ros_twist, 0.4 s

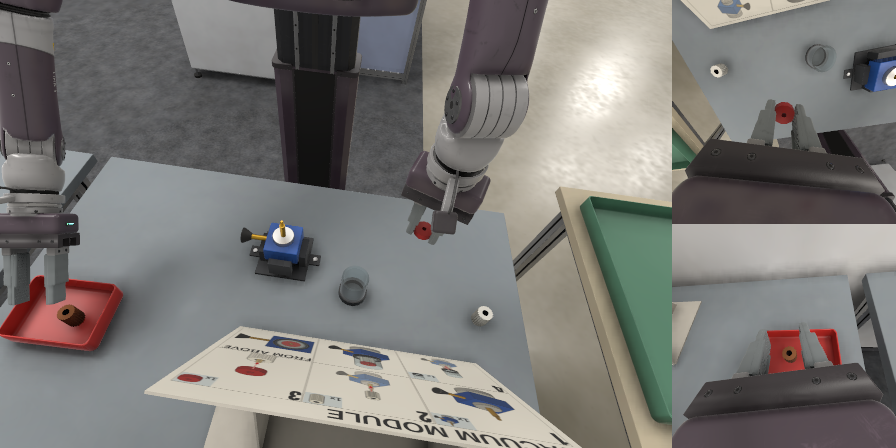R 642 -300 934, 79 13 -60, 17 -99 1, 42. L 479 266 1016, 0 -1 -100, -37 -93 1, 26. Base. Camera 800 145 1449, -58 -3 -82, -13 99 6

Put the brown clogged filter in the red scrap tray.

right_twist: {linear: {x: 0.001, y: 0.000, z: 0.145}, angular: {x: 0.00, y: 0.00, z: 0.00}}
right_gripper: {position: 0.042}
left_twist: {linear: {x: 0.000, y: 0.000, z: 0.000}, angular: {x: 0.00, y: 0.00, z: 0.00}}
left_gripper: {position: 0.000}
cmd_vel: {linear: {x: 0.000, y: 0.000}, angular: {z: 0.000}}
